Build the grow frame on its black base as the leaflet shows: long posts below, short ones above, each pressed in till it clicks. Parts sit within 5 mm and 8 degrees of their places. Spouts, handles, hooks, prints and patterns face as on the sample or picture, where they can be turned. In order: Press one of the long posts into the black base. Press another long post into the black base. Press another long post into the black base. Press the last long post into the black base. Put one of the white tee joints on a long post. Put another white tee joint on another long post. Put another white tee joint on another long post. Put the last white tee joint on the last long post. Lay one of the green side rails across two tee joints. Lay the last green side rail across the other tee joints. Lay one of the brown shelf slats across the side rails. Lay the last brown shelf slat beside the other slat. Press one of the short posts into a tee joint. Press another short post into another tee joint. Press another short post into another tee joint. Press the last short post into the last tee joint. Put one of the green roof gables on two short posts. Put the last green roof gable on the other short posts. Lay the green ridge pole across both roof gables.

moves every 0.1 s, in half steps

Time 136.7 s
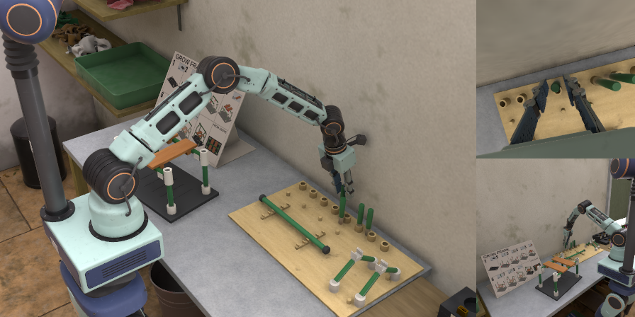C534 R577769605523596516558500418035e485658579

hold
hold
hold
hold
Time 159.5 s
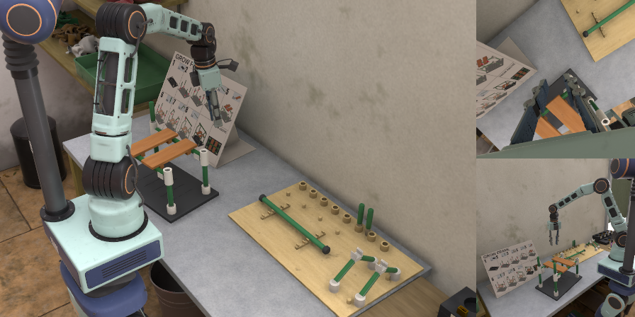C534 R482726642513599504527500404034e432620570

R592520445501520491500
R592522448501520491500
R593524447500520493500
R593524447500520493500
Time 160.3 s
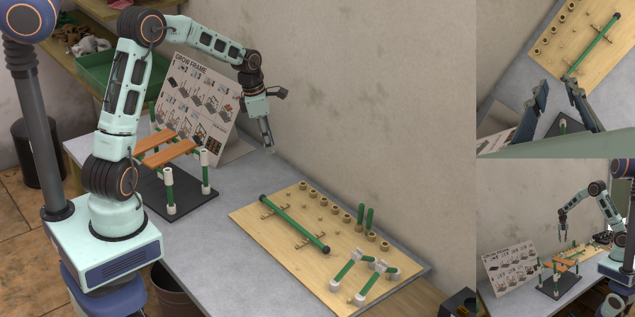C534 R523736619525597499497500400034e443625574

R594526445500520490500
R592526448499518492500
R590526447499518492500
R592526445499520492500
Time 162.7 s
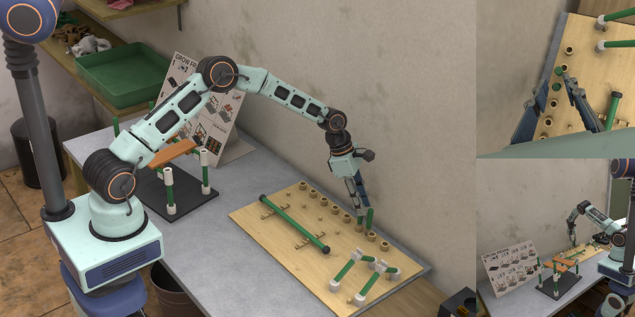C534 R587766582537591483458500409034e485659581

R500524500
R500514500
hold
hold
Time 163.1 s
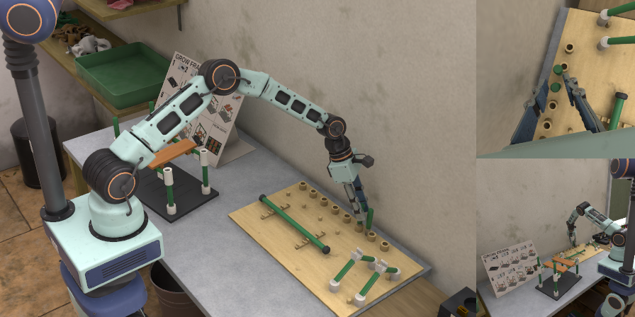C534 R587769582537591483458500409034e486661582

R500498500500500500466
hold
hold
hold
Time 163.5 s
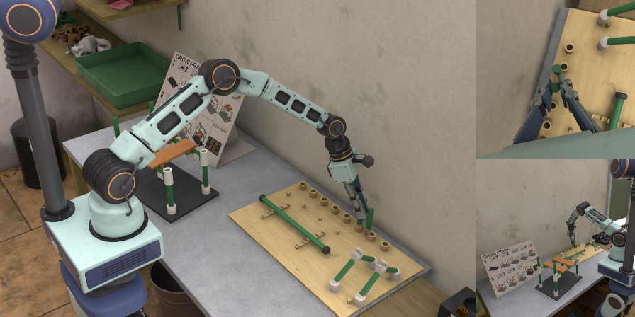C534 R587769582537591483458500409016e486661582

hold
hold
hold
hold
R500474500
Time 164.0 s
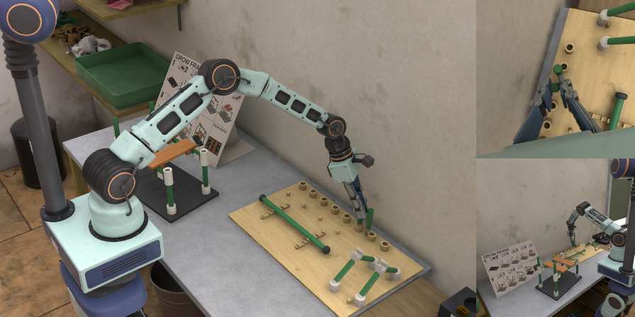C534 R587769582537591483458500409015e486661582

R496446499
R478432504
R455436507
R433444511
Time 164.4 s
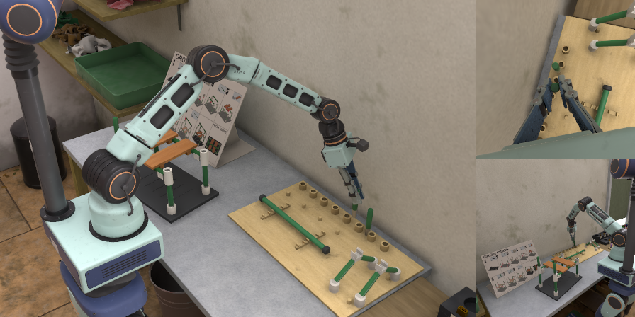C534 R580755583538591483459500409015e479651581

R413446514
R405452515
R402458515
R402462515
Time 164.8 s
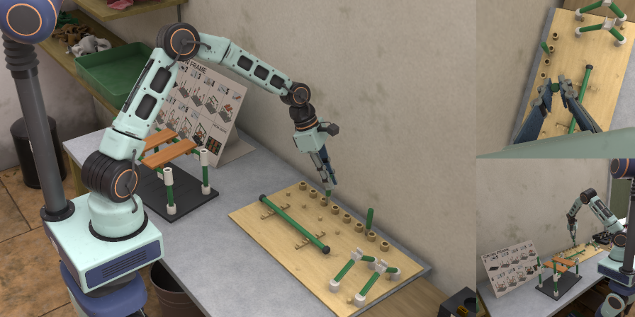C534 R559745586538591483459501409015e462637581

R399464516
R399466516
R399468516
R399468516
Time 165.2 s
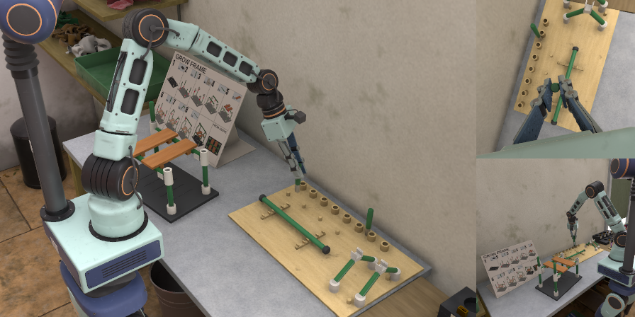C534 R537737589538591483459500409015e444626577

R399470516
R398472517
R397474516
R397474516
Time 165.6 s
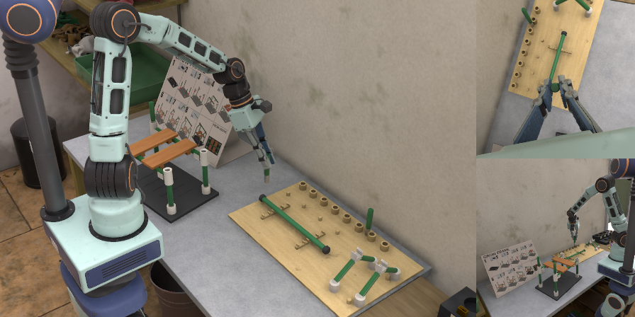C534 R515731593538591483459500409015e429618566

R399474516
R399476516
R398476517
R397478519
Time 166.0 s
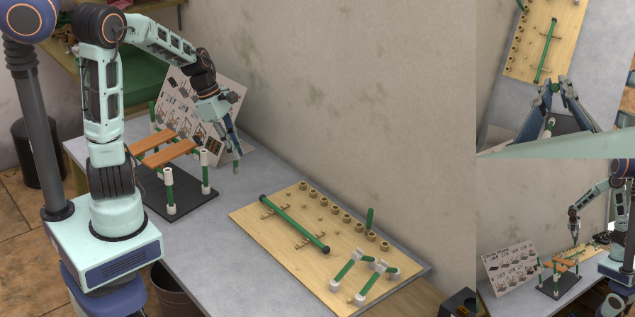C534 R492725597538591483459500409015e424614550

R397480519
R397482516
R394482519
R394486519
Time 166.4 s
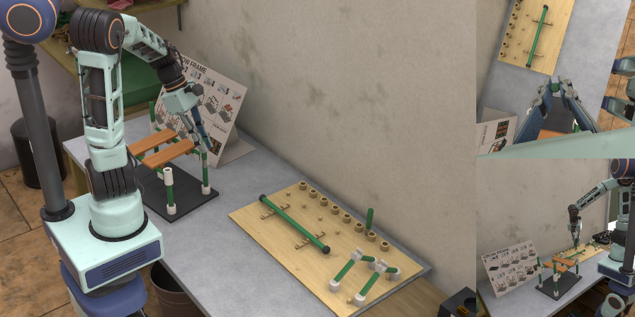C534 R470721600538591483459500409015e425613539

R394490519
R394496519
R397504519
R421518514
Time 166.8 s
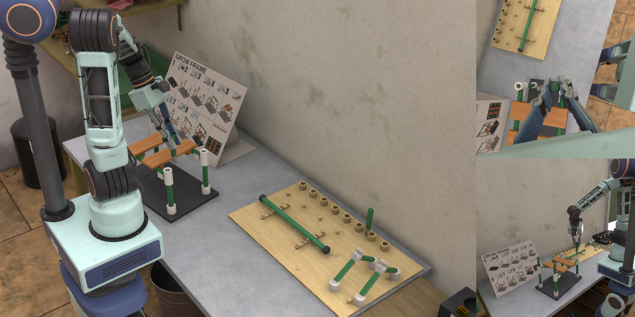C534 R447722604538591482459500409015e423613539

R449526510
R474520506502500501500
hold
hold
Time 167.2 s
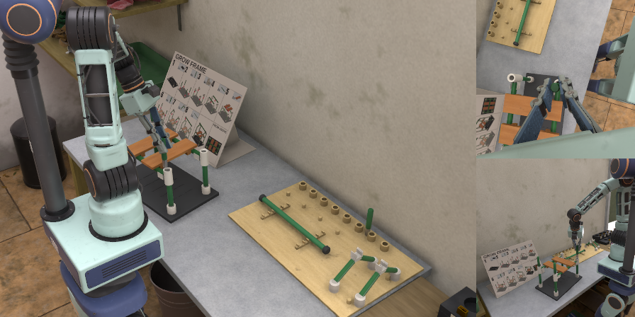C534 R443725604537591483458500409015e421613543

hold
hold
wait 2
R499500502
hold
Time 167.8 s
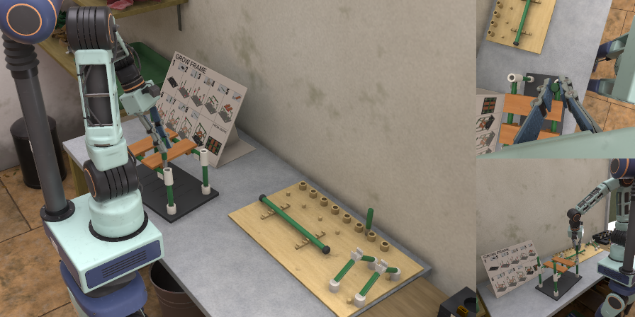C534 R442725604537591483458500409015e421613543

hold
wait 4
R502498501
R502502501
R504514498
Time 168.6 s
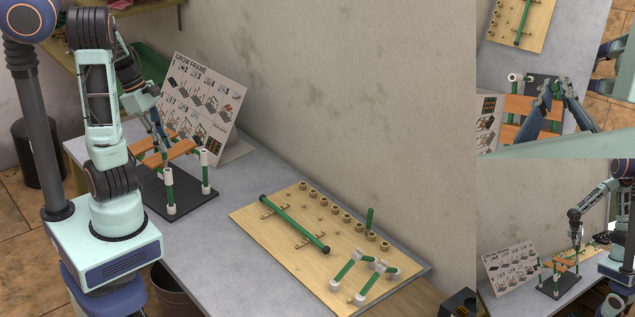C534 R443725605537591483458500409015e421613543

R507528498498500499500
R507534498
R503536500
R504534498
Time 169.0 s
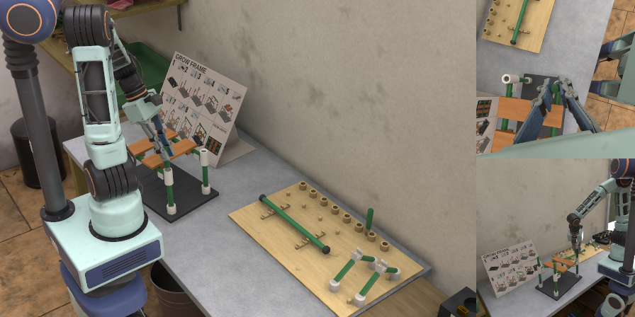C534 R444733604538591482458499409015e418613548

R504528498
R501522498
hold
hold
R503526500
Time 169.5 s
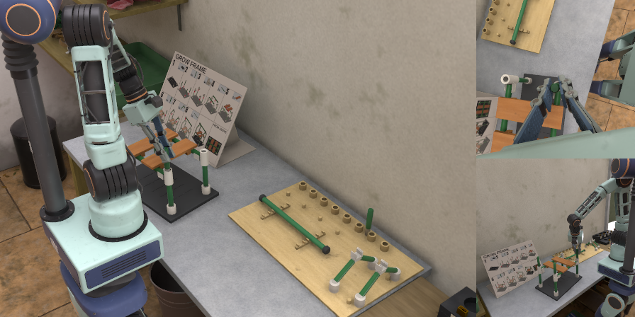C534 R444733604538591482458500409015e418613548

R504530498
hold
hold
R502510501
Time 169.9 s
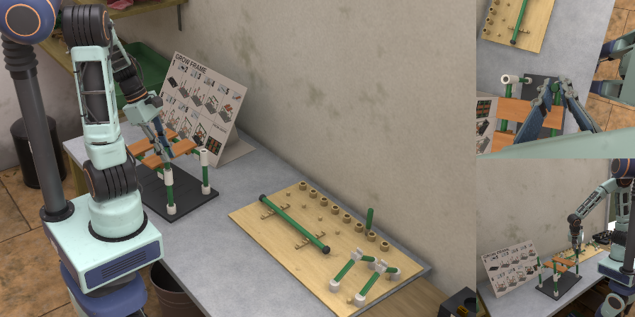C534 R444733604538591483458500409015e418613548

R499492502
R499488502
R500490500
R500496500
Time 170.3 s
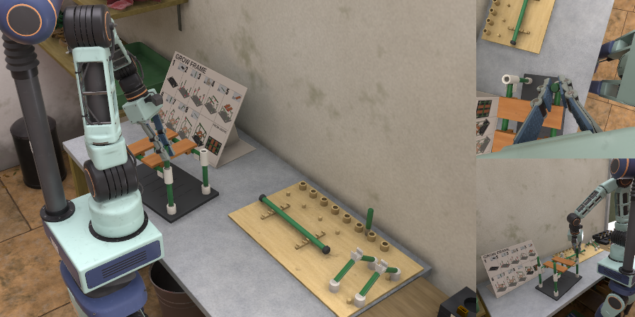C534 R444731604538591482458499409015e418613547

hold
hold
R500506500
R500516500
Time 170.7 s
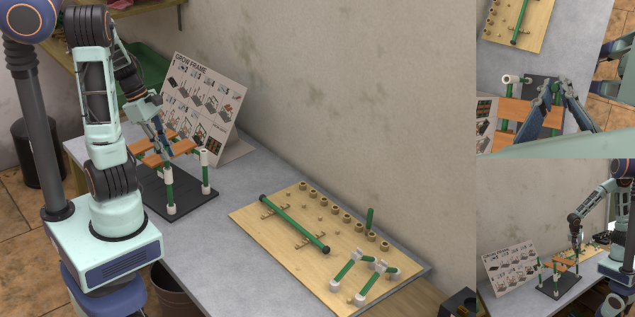C534 R444732604538591482458499409015e418613547

R503522500
R503522500
R504528498
R504532498
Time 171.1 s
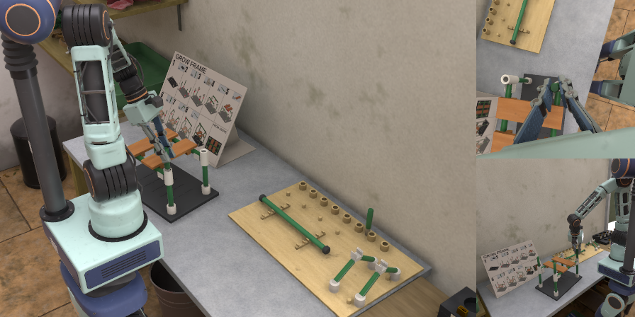C534 R444733604538591483458500409015e418613549

hold
hold
R502520501
R499510502
R499504502
